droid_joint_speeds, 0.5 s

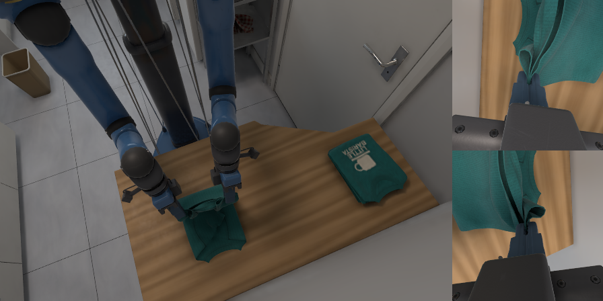R joints -15 12 120 3 -105 -77, 537 -86 203, 43 16 -89, 90 1 43, 4. L joints -17 13 116 0 -103 -74, 543 68 188, 43 -14 -89, -90 -1 -43, 4. Torso joints 696. Base. Camera 763 8 987, -42 12 -90, 36 93 -4

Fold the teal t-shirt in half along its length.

[0.01, 0.03, -0.07, 0.02, -0.01, 0.00, 0.93, 0.01, 0.03, -0.07, 0.02, -0.01, 0.00, 0.93, 0.000, 0.000, 0.000, 0.000]
